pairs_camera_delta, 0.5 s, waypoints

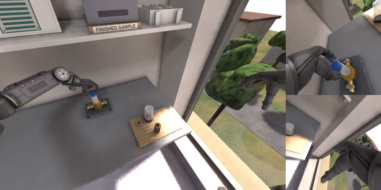R 360 2 361, 0 72 69, -6 -69 72, 81, tips 13 -10 103, 18 89 104, 3 90 105, -11 90 102, -24 88 86. L -307 -12 666, 3 72 69, -64 55 -54, 42, tips 12 -12 104, 20 -67 105, 5 -67 105, -8 -34 54, -18 -33 48. Base. Camera 1415, 0 -72 -69

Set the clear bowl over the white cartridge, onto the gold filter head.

R: position x=+0 y=+0 z=+0 rotation rx=+0.1 ry=+0.0 rz=+0.0 | L: position x=+71 y=-14 z=-42 rotation rx=+0.1 ry=-0.5 rz=+0.5 grip=+26 thumb thumb_x=+0 thumb_y=+13 thumb_z=+0 index index_x=+0 index_y=-13 index_z=+0 middle middle_x=+0 middle_y=-13 middle_z=+1 ring ring_x=+0 ring_y=+0 ring_z=+2 little little_x=+0 little_y=+0 little_z=+1 | base forward=+0 left=+0 turn_left=+0.0
